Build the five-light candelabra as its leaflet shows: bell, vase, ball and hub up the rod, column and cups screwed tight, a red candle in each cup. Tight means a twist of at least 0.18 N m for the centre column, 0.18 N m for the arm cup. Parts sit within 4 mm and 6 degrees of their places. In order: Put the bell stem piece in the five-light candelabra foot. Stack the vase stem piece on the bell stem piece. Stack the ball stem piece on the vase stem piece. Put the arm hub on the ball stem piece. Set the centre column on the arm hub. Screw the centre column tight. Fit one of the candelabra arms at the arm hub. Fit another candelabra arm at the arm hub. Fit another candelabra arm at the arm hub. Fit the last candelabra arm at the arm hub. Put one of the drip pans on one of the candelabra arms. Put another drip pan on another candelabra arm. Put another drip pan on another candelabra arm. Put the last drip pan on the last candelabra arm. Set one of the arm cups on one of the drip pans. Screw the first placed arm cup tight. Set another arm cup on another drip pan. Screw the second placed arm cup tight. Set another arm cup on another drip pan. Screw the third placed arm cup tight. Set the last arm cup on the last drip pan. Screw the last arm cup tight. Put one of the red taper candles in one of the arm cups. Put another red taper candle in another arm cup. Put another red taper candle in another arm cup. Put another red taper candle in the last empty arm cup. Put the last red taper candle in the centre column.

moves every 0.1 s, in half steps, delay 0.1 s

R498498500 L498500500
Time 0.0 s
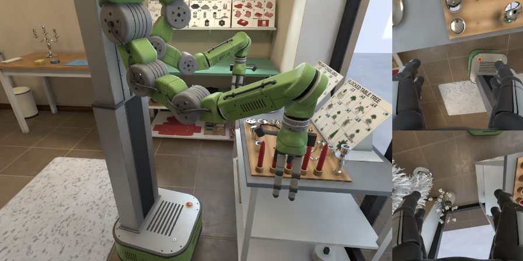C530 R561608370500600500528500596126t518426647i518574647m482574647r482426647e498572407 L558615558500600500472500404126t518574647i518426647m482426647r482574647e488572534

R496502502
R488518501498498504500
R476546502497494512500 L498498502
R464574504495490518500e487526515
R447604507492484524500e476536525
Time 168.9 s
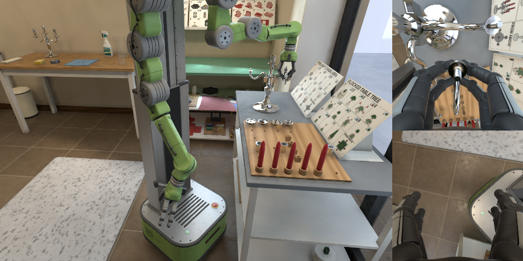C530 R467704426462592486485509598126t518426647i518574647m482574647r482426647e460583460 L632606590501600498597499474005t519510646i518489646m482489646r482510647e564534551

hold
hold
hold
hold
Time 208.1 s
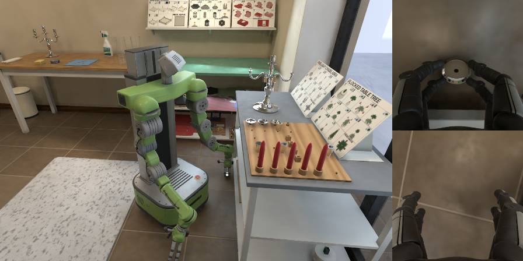C530 R466811454462592487485508599126t518426647i518574647m482574647r482426647e442725516 L566841654500600500510500599040t519525646i518469646m482471646r482525646e521731614

L472456528
L463452538
L461450540500498500500
L463450538500494500500
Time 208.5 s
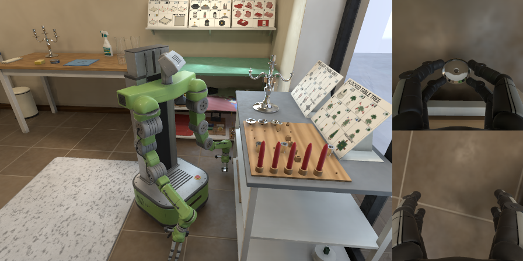C530 R466811454462592487485508599126t518426647i518574647m482574647r482426647e442725516 L560832660500600500510500599040t519525646i518469646m482471646r482525646e515733611

L472452532500484502500
L480452529500476502500
L486452523500470500500
L489452519500466500500
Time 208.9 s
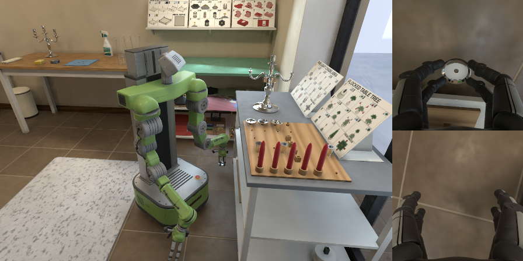C530 R466811454462592487485508599126t518426647i518574647m482574647r482426647e442725516 L555822667500600500498500600040t519525646i518469646m482471646r482525646e511733609

L491452519500464502500
L493452520500464502500
L491454519500464500500
L491454519500464500500
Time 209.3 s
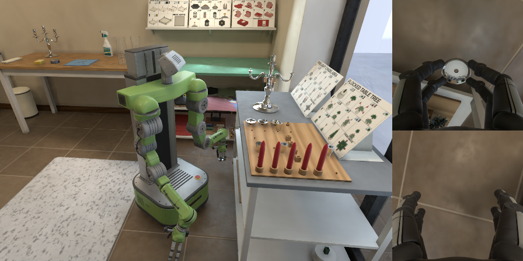C530 R466811454462592487485508599126t518426647i518574647m482574647r482426647e442725516 L553812671500600501472499596040t519525646i518469646m482471646r482525646e510732609

L493452520500464500500
L493452518498466500500
L491452519498466500500
L491454519500466502500
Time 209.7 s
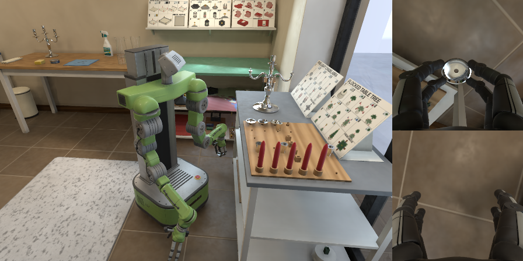C530 R466811454462592487485508599126t518426647i518574647m482574647r482426647e442725516 L551802675500600500448500586040t519525646i518469646m482471646r482525646e510731610

L493458516500468502500
L493464514500472500500
L495476510500482500500
L498484506500490500500
